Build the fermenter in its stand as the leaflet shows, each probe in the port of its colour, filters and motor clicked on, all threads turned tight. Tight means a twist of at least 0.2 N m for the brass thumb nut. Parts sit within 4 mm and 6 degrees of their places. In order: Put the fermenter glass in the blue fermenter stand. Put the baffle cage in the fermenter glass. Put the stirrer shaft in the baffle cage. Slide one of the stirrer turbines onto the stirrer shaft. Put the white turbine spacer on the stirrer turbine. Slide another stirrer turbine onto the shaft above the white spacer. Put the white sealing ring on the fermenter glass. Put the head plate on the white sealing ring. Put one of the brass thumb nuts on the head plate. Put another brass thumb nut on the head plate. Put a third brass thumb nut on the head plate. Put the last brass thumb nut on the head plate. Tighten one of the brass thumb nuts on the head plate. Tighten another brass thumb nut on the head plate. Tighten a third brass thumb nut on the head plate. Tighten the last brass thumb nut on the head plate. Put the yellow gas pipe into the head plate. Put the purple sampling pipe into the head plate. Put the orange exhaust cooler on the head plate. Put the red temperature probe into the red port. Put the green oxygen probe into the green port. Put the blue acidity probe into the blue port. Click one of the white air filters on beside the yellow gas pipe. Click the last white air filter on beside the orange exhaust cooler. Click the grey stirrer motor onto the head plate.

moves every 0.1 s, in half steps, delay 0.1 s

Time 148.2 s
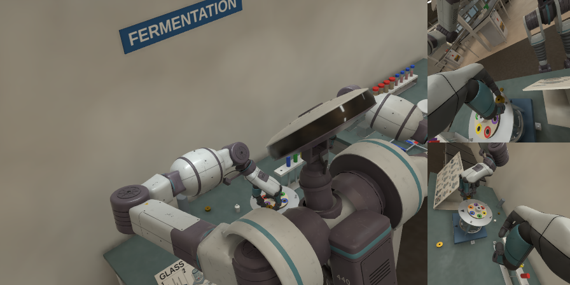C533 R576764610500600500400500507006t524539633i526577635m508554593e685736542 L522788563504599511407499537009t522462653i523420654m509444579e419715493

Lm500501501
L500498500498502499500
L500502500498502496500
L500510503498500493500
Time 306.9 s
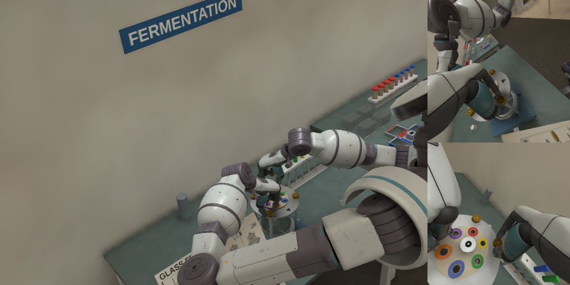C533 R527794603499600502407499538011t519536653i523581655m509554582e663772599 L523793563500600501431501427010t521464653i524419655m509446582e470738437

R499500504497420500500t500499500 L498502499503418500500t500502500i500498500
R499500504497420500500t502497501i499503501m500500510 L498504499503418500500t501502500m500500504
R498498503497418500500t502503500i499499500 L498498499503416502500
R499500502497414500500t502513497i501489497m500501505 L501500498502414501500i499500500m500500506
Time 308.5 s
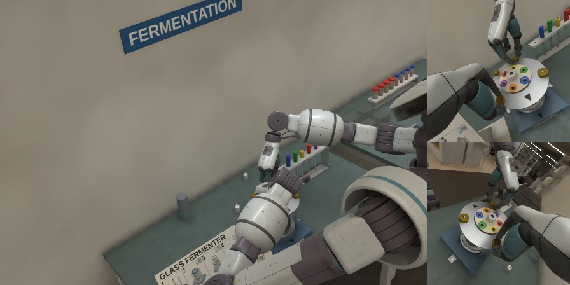C533 R527793603500600499439499421007t521538653i523578654m509554583e650758608 L523794563498600501552502414011t522464653i523419655m509445593e479757438

R501502498502594501500t505535486i505469487 L500498500500594497500t502476492i504526491m500501496
R501504498502590501500t508531489i503471489m500500498 L497498500500592497500t504463485i507538483
R501504498500586503500t511526491i497476490 L499498502500586497500t504467486i507536484m500500496
R502502497500582503500t516519494i493483493 L499498502500582497500t503468487i506535485m500500496
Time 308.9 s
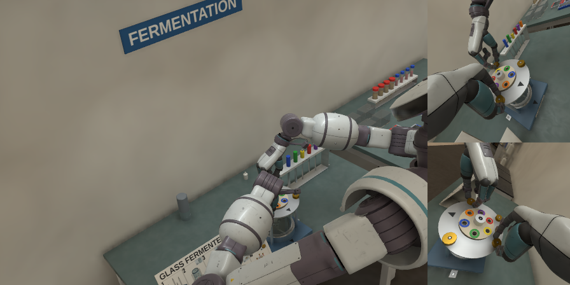C533 R527793603500600499404500472005t513540651i529576654m509555579e663763606 L523794563498600501491501400006t522460652i524421654m509446589e472744431

R502504501502580501500t514515496i500489496m500501499 L502498501498580496500t503472490i505531488m500500496
R500504500502580501500t509510498i500493498 L502498501498580496500t503476492i504528490m500500496
R500504497502580501500t505509498 L500498503498580496500t504480493i504523492m500500496
R499504494502584501500t503515496i502487497 L502498501498584499500t503485496i503517495m500500496
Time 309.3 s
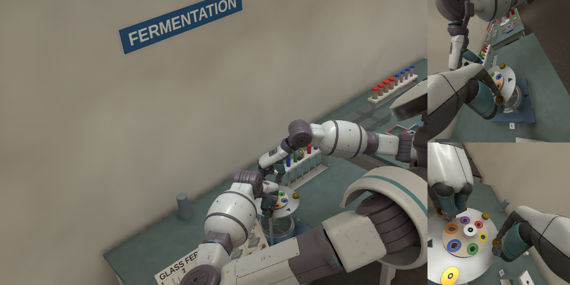C533 R528793603499600500404499528010t523538653i523579654m509556578e664770601 L523794563500600502439501421007t520461653i523421654m509446584e470740437

R499504494503592500500t503523493i503480494m500499501 L502498501498592499500t503490497i502512497m500500496
R500502497503580500500t502515496i502487496 L502496501498580499500t501494498i500508498m500500499
R500498497503540500500t501502500i500498500m500501500 L502496501498538499500t500498500i500502500m500500502e502496540
R498498499501490498500t501499500i500501500m500501499 L501496498497490500500t499499500i500499500
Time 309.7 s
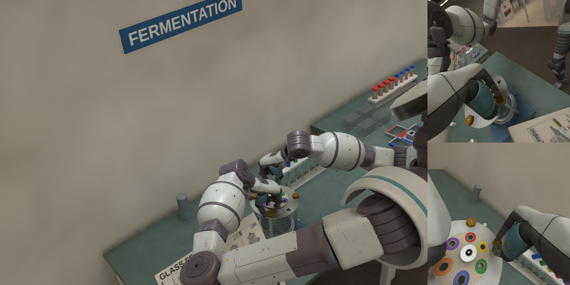C533 R528793603498600501433498575009t522538653i523579654m509555579e655777594 L523794564501600502406502465009t521463653i523421655m509446580e471741449

R500500500501444498500t502499500i500501500 L500492497499444502500t499499500
R500506500501420498500t502499500i500501500 L500494497500418500500t500500499i500499499
R502504501500414500500t501499500i500501500 L500494497502412501500
R499502502499416502500 L498498499503416500500t501502500i500498500
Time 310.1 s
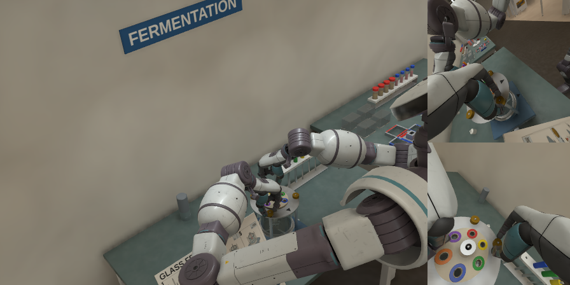C533 R527793603499600502410499543013t524536653i523581655m509556578e663771600 L523792563500600501427501431010t520464653i523419654m509446582e470739438

R499500504497420500500 L498502499503420500500
R500500503497422500500 L498502499503422500500m500500501
R499498502497422500500 L501500498503422502500t500502500m500500503
R499500502497418500500i500499500 L501500498503418502500m500500504
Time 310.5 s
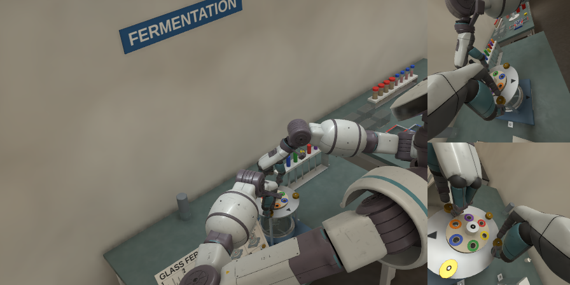C533 R528793603499600501401499489014t524535653i523582655m509556578e664763606 L523793563500600501474501403013t521465653i523417655m509446583e471742432

R499500502497412500500t499498500m500499504 L500500500503412502500m500500505
R499498502497408500500 L500502500503406502500m500500503e525560537
R497494500498402499500 L500506500503400502500m500500503
R497496500498422499500t498504500i500498500m500499512 L501506498503422502500t501498500i500503500m499500505
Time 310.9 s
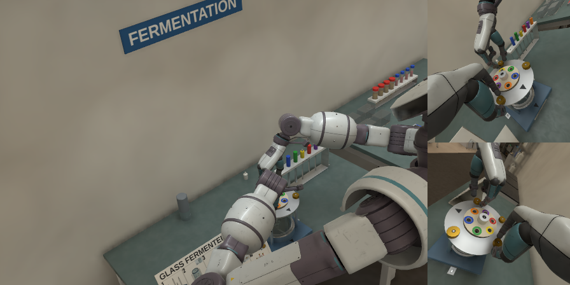C533 R528793603498600500425498433014t523534653i523581655m509555582e652757608 L523793562500600501535501406015t521467653i523417655m509446588e476753438

R498500499497466498500t499506499i501496499m500499511 L501504498500466503500t501497500i500504500
R501506498500522497500t501519495i503482495m500500505 L500500500499520504500t500497501i500504500
R501502498501568498500t504533487i506468487m500500497 L500500500498568503500t500501501i500501500e471446455
R504502498500590500500t505540483i507462483 L500500500499592502500t501491498i502512497m500500499
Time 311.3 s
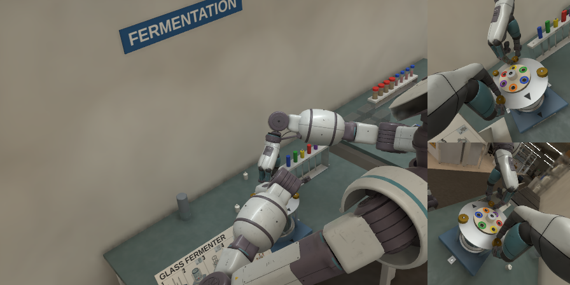C533 R527794603499600499434499425009t521537653i525578654m509554591e652757608 L523794563498600501546502411011t521465653i523419655m508446593e476753437

R504500495499592502500t507538484i503464483m500500496e569538483 L499498502500594497500t503475491i505527490m500500496
R502500497500588503500t512535486i499466484m500500496e550554468 L500498500501588496500t504467487i506534485
R502500501502584501500t514532488i503471488m500500496 L500496500501582496500t503473490i505531488m500500496
R502500501502580501500t514527491i503477491m500500496 L502496501500580497500t505473490i504532487m500500496
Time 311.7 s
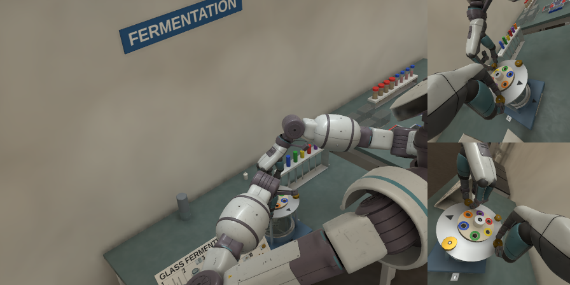C533 R527794603499600499402499479007t515538652i525576654m509554585e663766604 L522794563499600502484501401006t520460652i526421654m508446589e471741432

R502500501502578501500t512520494i502483494m500500496 L502496501500580497500t506474491i503530489m501500496
R501502498502578501500t509514497i501489497m500500496 L502496501500580497500t506477492i503527490m501500496
R501502496503578500500t506509498i500492498m500501497 L502496501498580499500t505480493i501522492m500500496
R499502494503584500500t504511498 L503496500497586498500t507486496i498516494m500500496
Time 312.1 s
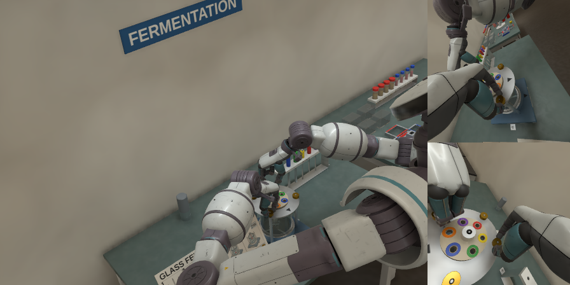C533 R528793603499600500406499534009t523537653i524579654m509554580e662773598 L523794563500600502434501425007t519461652i527422655m509446584e470738438

R499502494503592500500t503511497i501490497m500501499 L503496500497592498500t506489497i501512496
R499500494503564500500t501505499i500495499 L502496501498564499500t501495499i502506499m501500500
R499498494501520498500t500500499i501500500m500499501 L501496498498520499500t498499500i502501500m500500502
R500498497502470497500t500499500i500501500 L501494496499470502500t497499499i501500500e494488475
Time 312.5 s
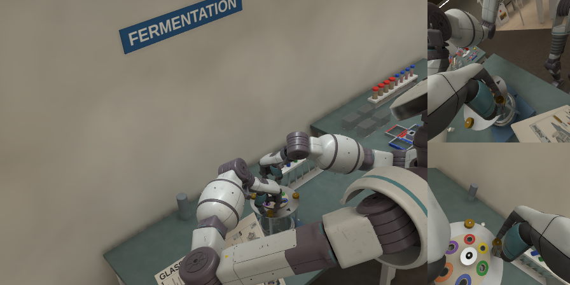C533 R528793603498600501434498575011t523536653i523579655m509555579e655779592 L523794564501600501406502465009t522464653i524421655m509446581e470739449

R501502498501434498500i500501500 L501492496499434502500t498499500i501500500
R500502500500416500500 L500492497502416501500t499500500i500500499
R502502501500414500500t500499500i500502500 L498496499502414501500t500502500i500499500
R499502502497418500500t500498500i500502500 L498500499503418500500i500498500e510522445
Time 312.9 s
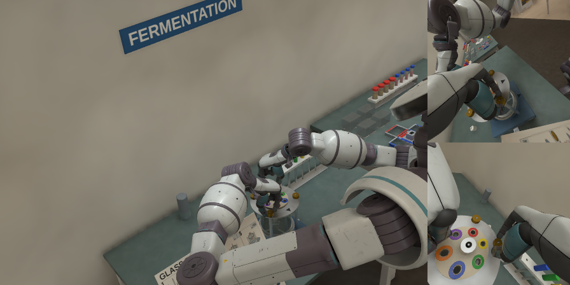C533 R527793603499600502408498539012t523535653i523581655m509554580e663772599 L523792563500600501430501428010t519464653i525420655m509446583e469736437

R499502502497418500500 L498502499503418500500i500498500
R499500502497418500500t500498500m500500501 L500504497503418500500t501502500i499499500m500500504
R499498502497418500500m500500506 L498498499503418502500m500500505
R499500502497414500500t499499500m500500507 L501500498503414502500i499500500
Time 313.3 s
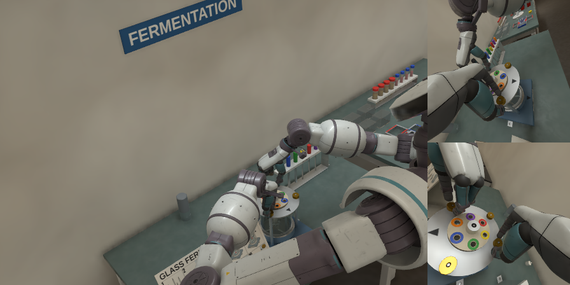C533 R527794603499600501401499484015t523533653i523583655m509554581e662764605 L523793563500600501480501402014t519466653i525418655m509446585e472743432

R499500502497410500500m500500508 L501500498503410502500m500500502
R497494500498404499500t499500500m500500506 L501504498503404502500
R497492500497404498500t499501500i500499500m500500506 L500508500503404502500t501500501i498500500m500500505
R496496499497438498500t499505500i500496500 L500506500502438504500t502496501i499500500
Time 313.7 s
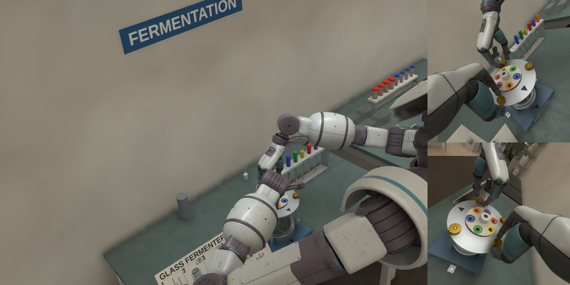C533 R527793603499600500430499428015t522533653i523583655m509554590e649758608 L523793562500600501542501409015t520467653i524417655m509446588e478756439

R498502499498488499500t500509498i501491498m500500501 L500502500502486504500
R503504500500542500500t499500500i500499500m499500500 L500500500499542504500t501491498i501510498m499500500
R504502498500578500500t501507498i501493498 L503500500499580502500t502477492i504525492m500500497
R504500498500592500500t503524493i503478493m500500497 L500498500500594500500t504468487i506534487m500501496
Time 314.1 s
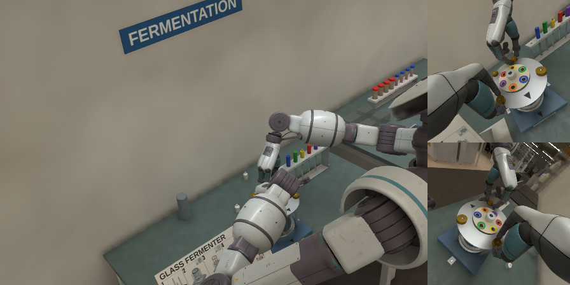C533 R527794603499600499429499430011t521535653i523580655m508554593e653760607 L523794563498600501540502408008t522462653i523420654m509446592e476753436

R501500498502592501500t506539485i507463484m500499496 L499496502500592497500t503470488m500500496e471430462
R501500498500586503500t507542482i508459481m500500496 L500496503500588497500i506534486m500500496
R503498500500582503500t508540483i507463483m500500496 L500496503500584497500i506533487m500500496
R503500500500580503500t508535487i506469487m500500496 L503496502500582497500t501475490i504529489m500500496
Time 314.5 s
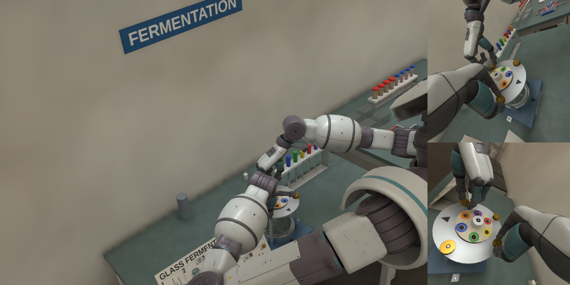C533 R527794603499600500401499485007t518538652i524577654m508554588e664764605 L522794563498600501478501402006t522460652i525421655m509446587e471741432

R503500500502580501500t509528490i504475490m500500496 L504496501498580496500t501479493i502524492m500500496
R503500500503580500500t509521494i503481494m500500496 L504496501498580496500t500482494i504521493m500500496
R501500498503582500500t508515496i502487496m500500496 L504496501497584498500t499484495i503519494m500500496
R501500498503590500500t507510498i501491498m500500496 L503496500498592499500t498485496i503518495m500499497
